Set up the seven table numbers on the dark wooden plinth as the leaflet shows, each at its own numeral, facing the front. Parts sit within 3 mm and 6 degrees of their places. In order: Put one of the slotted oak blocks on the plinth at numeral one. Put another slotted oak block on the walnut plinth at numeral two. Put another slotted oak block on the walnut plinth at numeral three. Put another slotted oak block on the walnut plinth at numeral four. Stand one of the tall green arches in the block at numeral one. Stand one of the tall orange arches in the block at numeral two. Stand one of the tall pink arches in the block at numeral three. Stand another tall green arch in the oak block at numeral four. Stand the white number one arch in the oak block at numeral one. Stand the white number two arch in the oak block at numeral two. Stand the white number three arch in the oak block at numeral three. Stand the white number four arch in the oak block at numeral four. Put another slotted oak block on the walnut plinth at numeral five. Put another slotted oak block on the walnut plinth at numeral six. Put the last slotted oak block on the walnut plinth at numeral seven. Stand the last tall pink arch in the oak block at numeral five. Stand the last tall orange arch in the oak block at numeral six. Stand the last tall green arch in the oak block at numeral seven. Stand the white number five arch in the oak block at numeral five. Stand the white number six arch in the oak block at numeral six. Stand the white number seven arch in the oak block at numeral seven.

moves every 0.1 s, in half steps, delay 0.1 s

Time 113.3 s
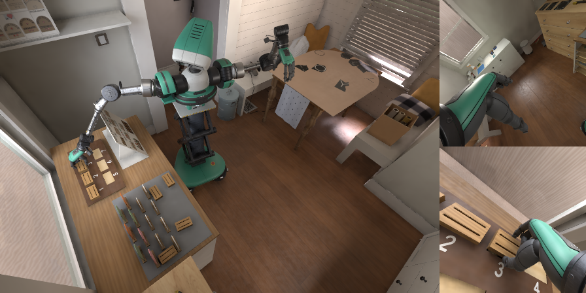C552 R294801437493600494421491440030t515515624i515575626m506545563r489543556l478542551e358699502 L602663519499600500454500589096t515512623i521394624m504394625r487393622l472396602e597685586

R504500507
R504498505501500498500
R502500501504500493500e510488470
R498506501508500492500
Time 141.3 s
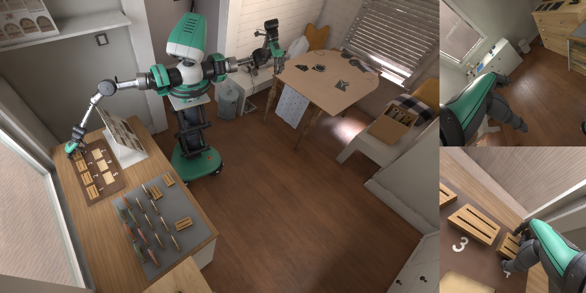C552 R280801456496600504421500439044t515506625i515587625m506544574r490540566l479539559e348701516 L590663534499600500455500589096t515512623i521394624m504394625r487393622l472396602e587685602

R512456492498506501500
R527450484496514499500t500496500i500504500
R545450468494522500500t500491500i500510500
R558452456492530500500t500489500i500512500
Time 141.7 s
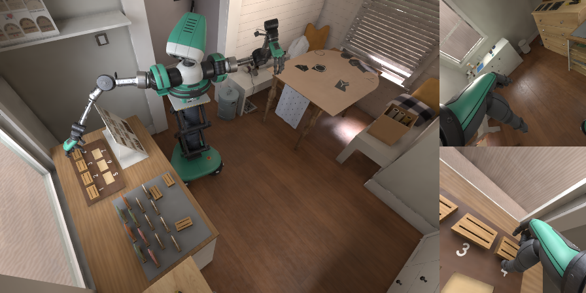C552 R283793454497600503418499443045t515506625i515587625m506544574r490540566l478539559e347694520 L590663535499600500455500589096t515512623i521394624m504394625r487393622l472396602e587685602

R563452453490534501500
R561452453488534501500
R562454455490534501500
R564456455489534499500
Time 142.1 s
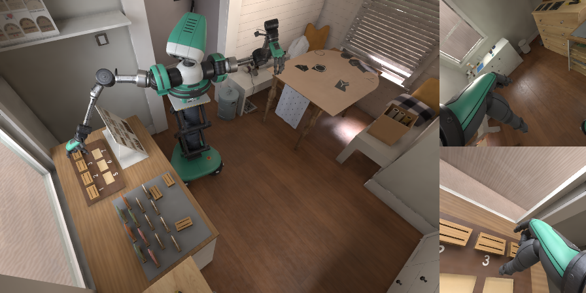C552 R296782444495600496407494464062t515495625i515599625m506544574r490540566l479539559e347689522 L590663534499600500455500589096t515512623i521394624m504394625r487393622l472396602e587685602

R566456454489534499500
R562458455492532500500
R557464459492530500500
R548470465492526500500
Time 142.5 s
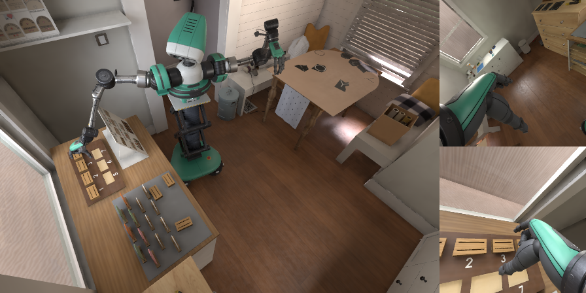C552 R309772434493599490401492489062t515495625i515599625m506544574r490540566l479539559e348690518 L590663535499600500455500589096t515512623i521394624m504394625r487393622l472396602e587685602

R535478475496518499500
R521488486498510499500
R509494493
hold
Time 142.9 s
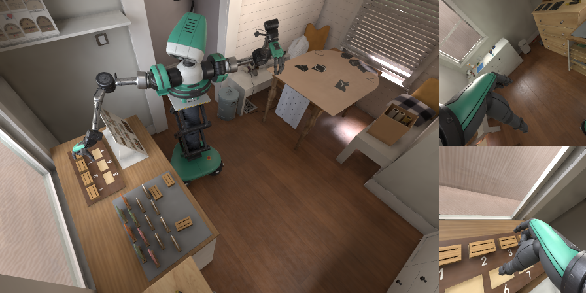C552 R317767428491599486400492504062t515495625i515599625m506544574r490540566l479539559e349692514 L590663534499600500455500589096t515512623i521394624m504394625r487393622l472396602e587685602

hold
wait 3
R498502501
hold
hold
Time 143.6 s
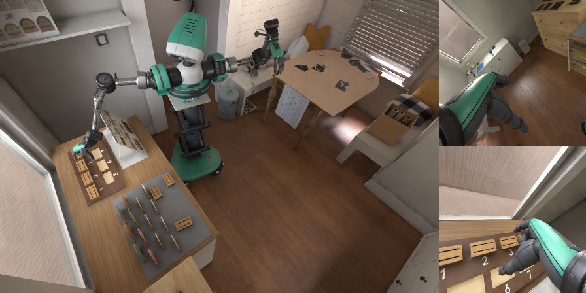C552 R317766428492599486400492505062t515495625i515599625m506544574r490540566l479539559e349692514 L590663534499600500455500589096t515512623i521394624m504394625r487393622l472396602e587685602

hold
hold
B503502499
B508504498
B513506496
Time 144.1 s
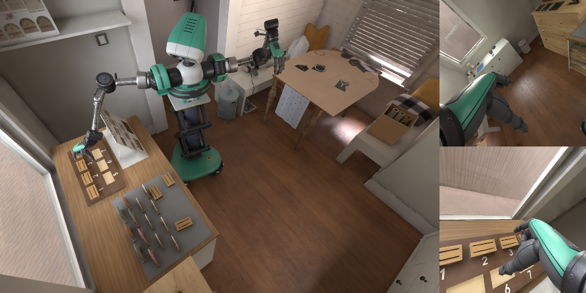C552 R317767428492599486400492505062t515495625i515599625m506544574r490540566l479539559e349692514 L590662534499600500455500589096t515512623i521394624m504394625r487393622l472396602e587685602

B518508495
B522510494
B526512493
B530514492
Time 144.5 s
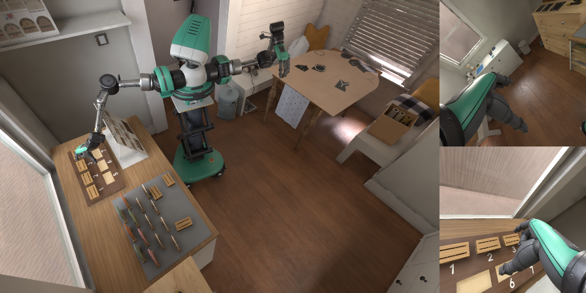C552 R322767424491599486400492506062t515495625i515599625m506544574r490540566l479539559e355692510 L598663526499600500457500590096t515512623i521394624m504394625r487393622l472396602e594685595

B534515491
B538517490
B541518489
B542519488
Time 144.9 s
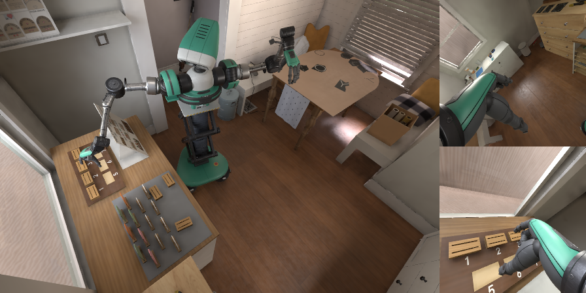C552 R331767418491599486401492509062t515495625i515599625m506544574r490540566l479539559e366692503 L609662512499600500459500591096t515512623i521394624m504394625r487393622l472396602e607685581

R502500499 B544520488
B546521488
B546521487
B546521487
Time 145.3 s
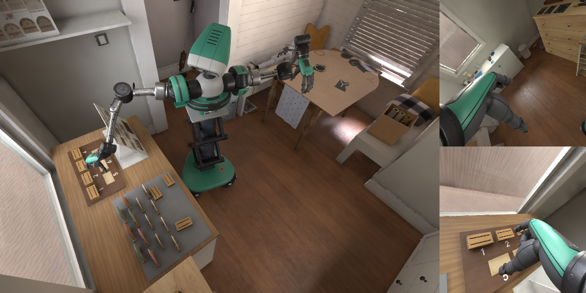C552 R343767409491599487401492513062t515495625i515599625m506544574r490540566l479539559e380692493 L624662493499600500463500593096t515512623i521394624m504394625r487393622l472396602e624685563

B546521488
B545520488
B544519488
B542519489
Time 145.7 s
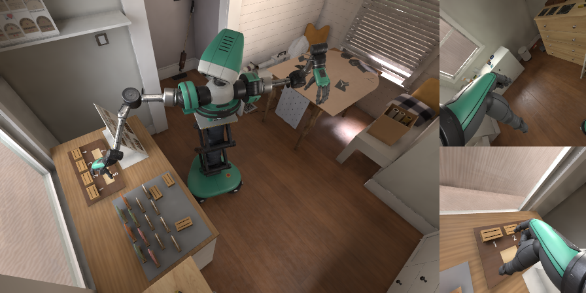C552 R354767400490599487402492517062t515495625i515599625m506544574r490540566l479539559e394692483 L638663472499600500466500594096t515512623i521394624m504394625r487393622l472396602e641685543

B539518489
B536517490
B533515491
B529513492
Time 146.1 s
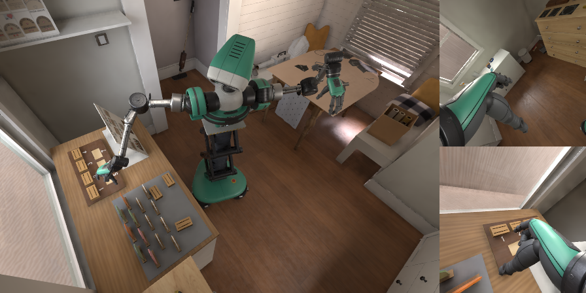C552 R362767393490599488402492519062t515495625i515599625m506544574r490540566l479539559e406692473 L649663457499600500469500595096t515512623i521394624m504394625r487393622l472396602e655685525

B525511493
B521510495
B516507496
B511505497
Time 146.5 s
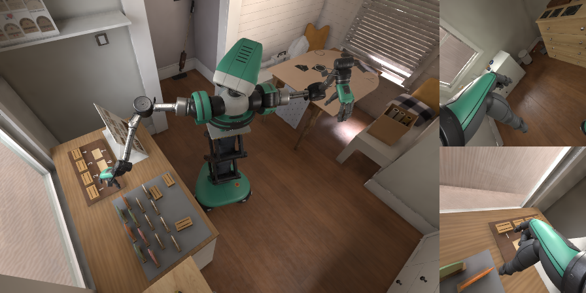C552 R369767387489599488403492522062t515495625i515599625m506544574r490540566l479539559e414692467 L656663444499600500471500596096t515512623i521394624m504394625r487393622l472396602e663685513

B506503498
hold
hold
hold
